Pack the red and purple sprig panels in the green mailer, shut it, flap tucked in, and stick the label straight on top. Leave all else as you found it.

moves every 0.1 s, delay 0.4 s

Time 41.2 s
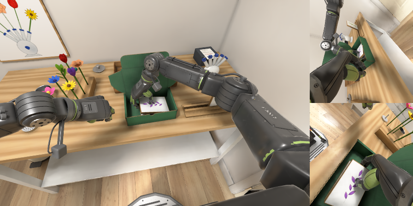C550 R488629361525597505405526482033t516529622i523577625m506575624r490540562l479540556e558574322 L454611324487591538405500468000t515459625i524447626m506447625r490460566l479461560e374560259

R511480500498500503500t500506499i500494499m500494499l500501498 L511501509t501491497i498505498m501504498r500500497l501499497
Rt499493504i501498502m501499502r500500507l500499507 Lt500502500i499501500m501498501r500500497
Rt499492504i501495502m501500502 L499499498501500500500r500500497l500500498
Rt499494503i500499501m500499502 Lr500499498l500500498
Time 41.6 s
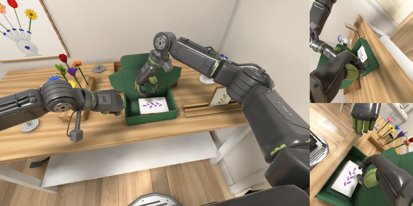C550 R495610362518598502403518482012t516539620i523567624m506565623r490540559l479540553e566568322 L462613333489593536404500473000t515452622i525449625m504452623r490460563l479461557e381562270

Rt500498501m500500501 Ll500499499
Rt500508498i499497499m500497499r500500499l501500499 Lr499499500l500500501
R502496498500500501500t500502500i500499500m500499500r500500501l501500500 L502499501m500499500r499499501
R506486496499500502500t501508498i500496499m500496499r500500499l500500498 L507500506499502500500
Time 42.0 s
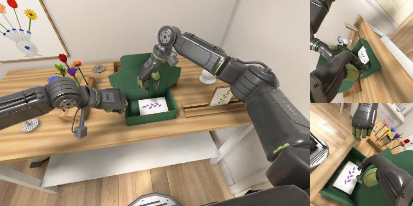C550 R495609362517598501403517481014t515533624i524562626m507563625r490540565l478539560e566568322 L463613334490592537404500473000t516455623i524448626m505450624r491460559l479460554e381562271

R509473495499500504500t500496501i501501501m500500501l500500499 L512503511499503500500
R507458495498500506500i500500501r500500501l500500501 L517507514498503500500
R501449498497500507500r500500501l500500501 L520510514498503500500
R493449507497500507500i500499500 L521512513499503499500
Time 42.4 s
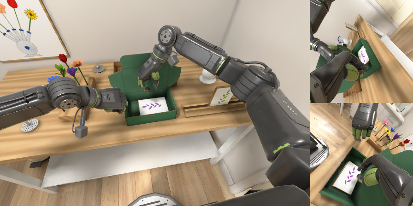C550 R496606361516599500403516481008t515538623i523561625m506560625r490540566l479539559e568567322 L464613335490593536403500474000t516455623i524448626m505450624r490459560l479460554e382562272

R488458517497500506500 L520513511499503499500
R490476523498500505500 L516512507
R495492521 L512509503500501500500i500502499
R499500511500500501500 L506505500500501500500
